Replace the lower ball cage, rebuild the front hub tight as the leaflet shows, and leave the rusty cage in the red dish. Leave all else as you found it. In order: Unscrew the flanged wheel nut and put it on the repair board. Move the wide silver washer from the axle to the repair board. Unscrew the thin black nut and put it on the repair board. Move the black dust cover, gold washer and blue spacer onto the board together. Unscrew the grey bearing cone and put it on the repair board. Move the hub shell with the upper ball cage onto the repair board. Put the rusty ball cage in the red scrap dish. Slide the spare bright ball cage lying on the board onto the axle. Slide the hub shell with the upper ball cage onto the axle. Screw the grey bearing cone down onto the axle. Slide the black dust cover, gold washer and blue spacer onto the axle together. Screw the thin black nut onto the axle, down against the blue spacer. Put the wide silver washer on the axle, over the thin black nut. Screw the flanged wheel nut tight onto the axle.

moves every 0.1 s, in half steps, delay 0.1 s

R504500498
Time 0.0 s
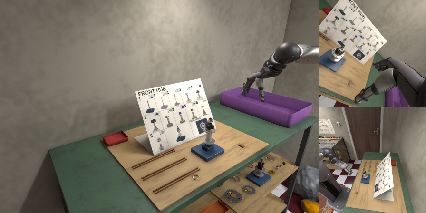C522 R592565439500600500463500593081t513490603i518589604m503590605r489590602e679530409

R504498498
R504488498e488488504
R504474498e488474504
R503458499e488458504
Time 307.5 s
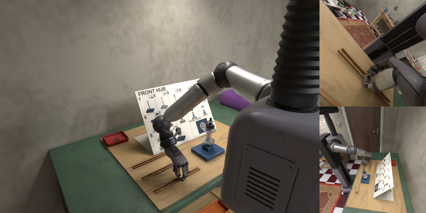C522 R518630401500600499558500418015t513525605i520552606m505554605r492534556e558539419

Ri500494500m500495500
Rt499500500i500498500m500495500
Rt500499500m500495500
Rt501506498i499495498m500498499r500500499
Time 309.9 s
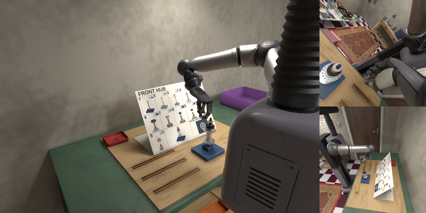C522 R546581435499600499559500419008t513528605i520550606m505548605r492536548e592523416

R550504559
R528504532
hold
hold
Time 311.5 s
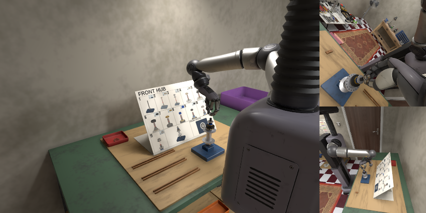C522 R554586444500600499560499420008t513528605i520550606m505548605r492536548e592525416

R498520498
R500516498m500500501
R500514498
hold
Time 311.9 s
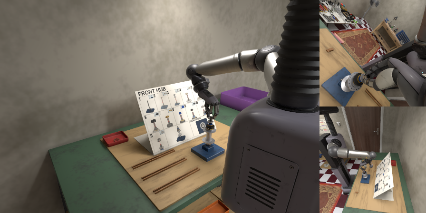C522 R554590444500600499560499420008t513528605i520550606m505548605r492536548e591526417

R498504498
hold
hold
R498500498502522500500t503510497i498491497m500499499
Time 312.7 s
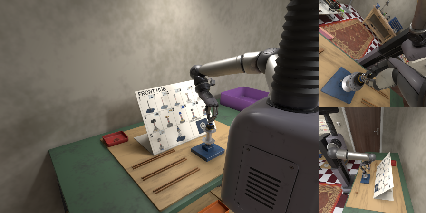C522 R554591445500600500524500403008t512528604i521549606m505548605r492536548e595529416

R502500500500636500500
R502500500500636502500
R502500500500638502500
R502500498498638502500
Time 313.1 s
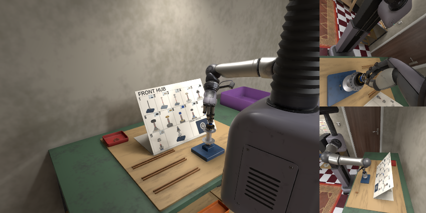C522 R554591445500600501448501415008t511529604i521549606m505548605r492536548e611535411

R502502496498638502500e601638430
R500502496498636502500
R502500496500638500500
R502500496500638500500t506512496r500500499
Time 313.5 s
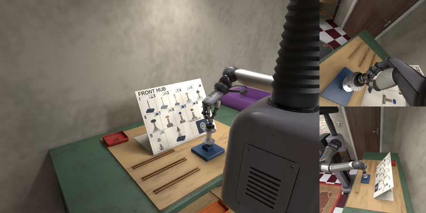C522 R554591445500600500403500478007t511528604i521549606m505548605r492536548e626557399

R502500496502640500500e535580428
R502500494502638500500
R502500494502638500500
R500500494502638500500e509508485
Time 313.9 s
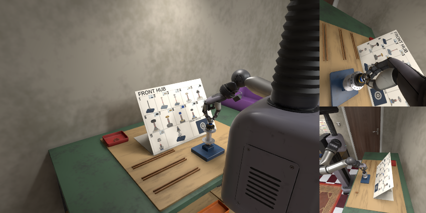C522 R555591445500600500416501555007t512529604i521549606m505548605r492536547e631567389

R499500492502638500500
R499500492502638500500
R496500494502638500500
R496500494502638500500
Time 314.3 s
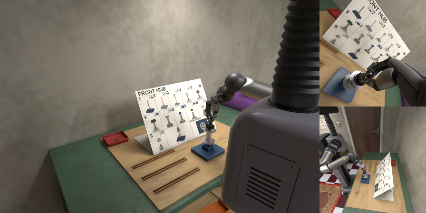C522 R555591445500600499481501598007t512529604i521550606m505548605r492536547e629562394

R496500494502638498500
R496500494502638498500
R496500496502630496500
R496500496502594496500
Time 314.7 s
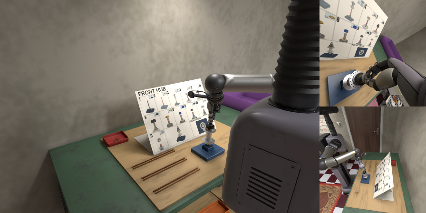C522 R555591444499600500557501582007t513529604i521550606m505548605r492536547e615540409

hold
R498498496500518498500
hold
hold
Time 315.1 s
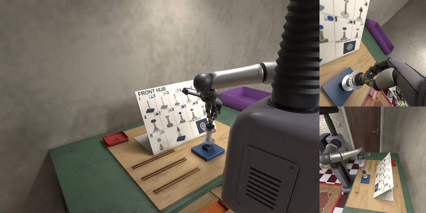C522 R555591444500600500574500568007t513529604i521550606m505548605r492536547e610534412

R496500498
R496500498500500500500
hold
hold
R496498498t503506499i498494499m500499500
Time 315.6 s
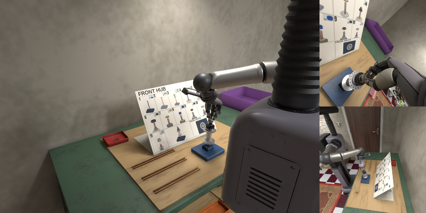C522 R555591444500600500574500567007t513529604i521550606m505548605r492536547e609534412

R496498498500490500500t500501500i500500501m500500501
R498498498500456500500t500498500i500501500m500502500
R500498498500414500500t500497500i500502499m500503500
R500500498500384500500t500496500i500503499m500504500
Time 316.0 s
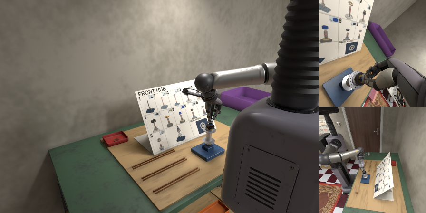C522 R555591444500600500559500581011t513527604i521552607m505550605r492536547e615539409

R500498498500372500500t500494500i500508499m500508500r500499502
R498498498502370500500i499507499m500509500r500499504
R498498502502368500500i499504499m500509500r500500505
R500498502504368500500i499500499m500503500r500499505
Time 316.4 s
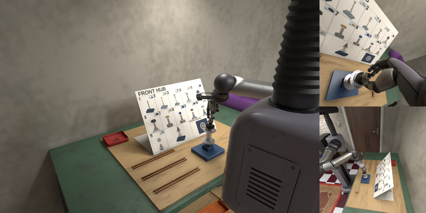C522 R554591444500600499487501599025t513522604i521559605m505559605r492535550e628562396

R502500502504368500500m500499500r500499504
R502498502502368500500i500499500r500499504
R500498504502368500500
R498498504502368502500e491486521
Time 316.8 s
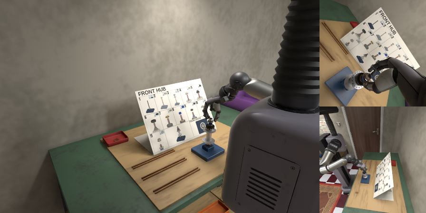C522 R555591444501600499422501563024t513521604i520558605m505558605r492534555e631568389

R496498502502368502500i500499500
R496498500502368502500
R496496500500368502500
R496496500500368502500
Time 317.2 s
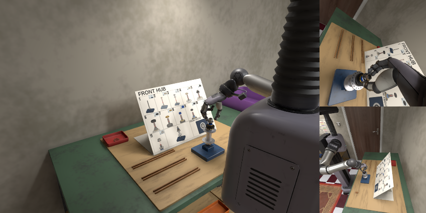C522 R555591445501600500400501491024t513521604i520557605m505558605r492534555e627560397

R496496500500368502500
R496496500500368502500
R496496500500368502500
R494498498500368502500
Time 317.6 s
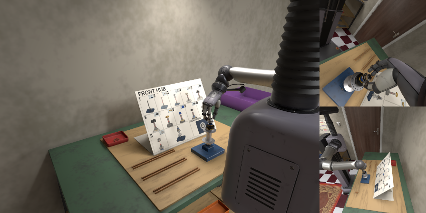C522 R555591445500600500435500424024t513521604i520557605m505558605r492534555e615539409

R494498498500368502500
R494498496500368500500
R496498496500368500500
R496498494500368500500
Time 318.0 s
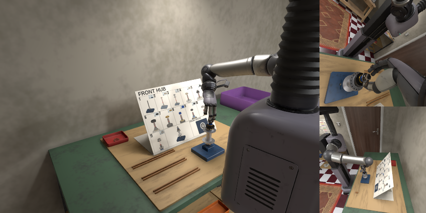C522 R554591445500600500506500400024t513521604i520557605m505558605r492534555e598529416

R498498496498376500500
R498498496498412500500
R498498498500452500500
hold
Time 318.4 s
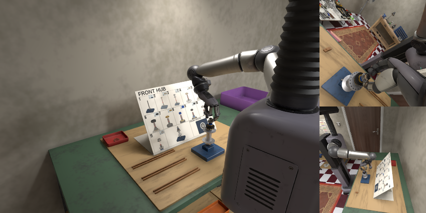C522 R554591444500600499559499419024t513521604i520557605m505558605r492534555e591526417

R500498498
hold
hold
Rt500504500i500496500m500496500
R502498498
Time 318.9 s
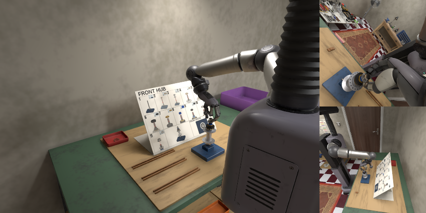C522 R554591444500600500560500420024t513521604i520557605m505558605r492534555e591526417

Rt500504500i500496500m500496500
Rt500504500i500496500m500495500
Rt500504500i500496500
Rt500504500i500496500m500495500
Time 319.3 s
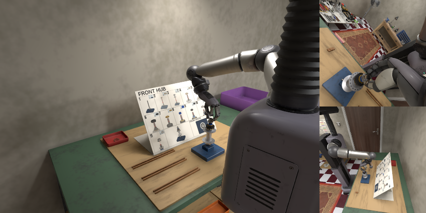C522 R554591444500600500560500420014t513526604i520552605m505552605r492534555e591526417

Rt500499500i500495500m500495500
R500498498500504500500t500502499i499499499m500499499
R500500498500528500500t501508497i499497498m500498498r500500499
R500500500500558500500t501515495i498496498m500496497r500500497
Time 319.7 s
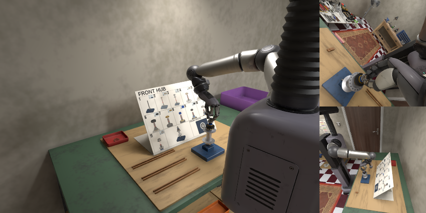C522 R554591444500600500559500419011t513526604i520550605m505549605r492534555e591526417

R500500498500592500500t501515495i499494498m500495497
R500498498500616500500t502513496e555526491
R502498496500630500500i499493498r500500498
R502498496500636500500m499496499r500500498
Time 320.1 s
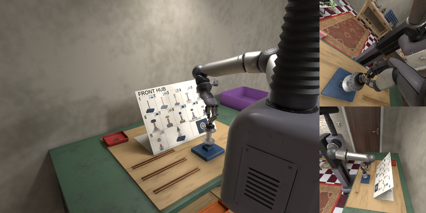C522 R554591445500600500511500401008t511529603i520550605m506549604r492534553e599529415

R502498496498638500500t505512497r500500498
R502498496498638500500
R500498496498638502500r500500498
R498500494500638502500
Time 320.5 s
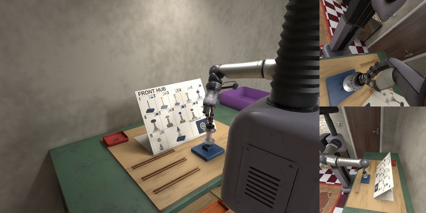C522 R555591445501600500436501423007t510530604i520550605m505549605r492534550e617540408

R496500494500638502500
R498498494500638502500t506511496m500495498r500501498
R498498496500640500500
R498498496500640500500
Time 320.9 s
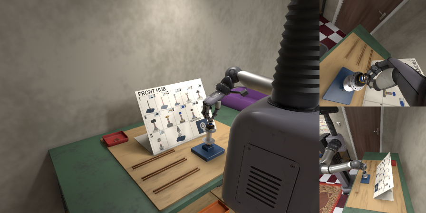C522 R555591445500600500400500491007t510529604i520550605m505549604r492535548e627564395

R498498496502638500500
R498498496502638502500t507512496m500496498r500501499e516522467
R498498496502638502500
R496498496502638502500
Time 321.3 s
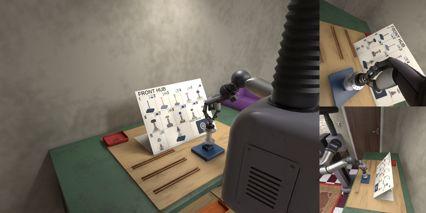C522 R555591445501600499425501566007t511529604i520550605m505548604r492536547e630569389

R496498496502638500500i498492497
R494498496504638500500
R494498498504638498500
R496498498504638498500
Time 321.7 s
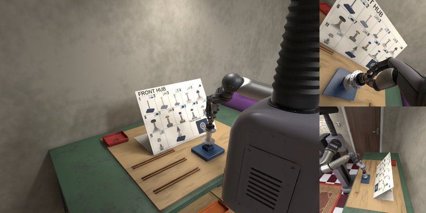C522 R555591444500600498495501600008t512530604i520551605m505548604r492536547e626557399

R498498500502638498500
R498498500502632496500
R496496500502594496500
R496496500502552496500t504511496m500498499
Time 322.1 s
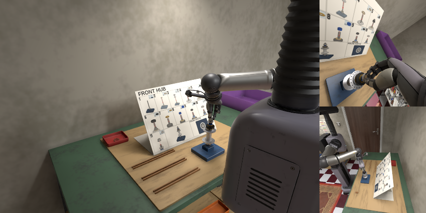C522 R555591444500600499566501575007t513529604i520551605m505548604r492536547e611535411

hold
hold
hold
R498498500
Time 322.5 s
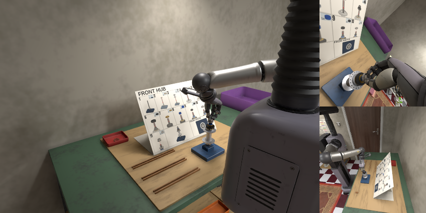C522 R554591444501600500576500565008t513529604i520551605m505548604r492536547e608533412

Rt502506499i499496499m500499500
Rt501500500i500499500m500499500
R498498500500476500500t500499500i500502500m500502500
R498498500500434502500t500497500i500503500m500503500
R498498500500396502500t500497500i500504500m500504500
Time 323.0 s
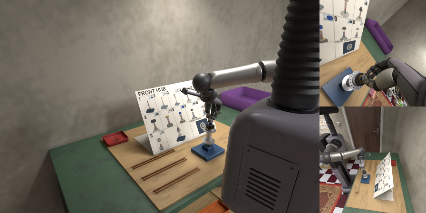C522 R554591445500600500567500574012t512527604i520553605m505550604r492536547e611535411

R498500498500376500500t500495500i500505500m500507500r500499502
R498498496502370500500m500507500r500499504
R498498496502368500500m501505501r500499504
R500498498502368500500t500498500r500499505
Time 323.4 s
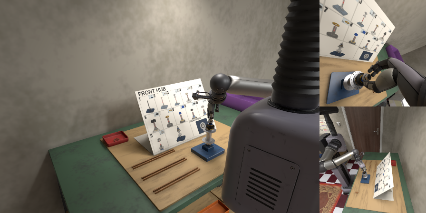C522 R554591444499600499500501600022t512522604i520557605m505557605r492535550e626559398

R500500500504368500500r500499505
R502500500504368500500
R500498500504366500500
R500498500502366500500r500500501e498502502
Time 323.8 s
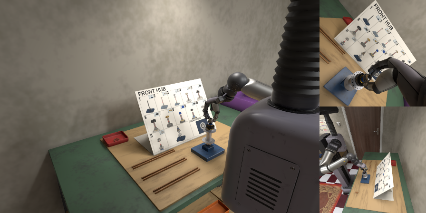C522 R555591444500600499430501572024t512521604i520558605m506558605r492534555e630569389

R498498502502366502500
R496498502500366502500
R496498500500366502500
R498496498500366502500
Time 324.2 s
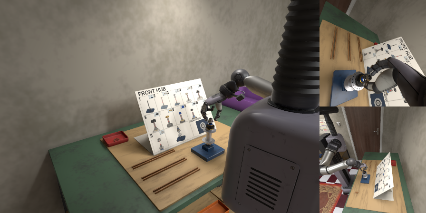C522 R554592444501600499400501502024t512521604i520558605m506558605r492534555e627564395

R498496498500368502500
R500496500500368502500
R500496500500368502500
R498496500500368502500
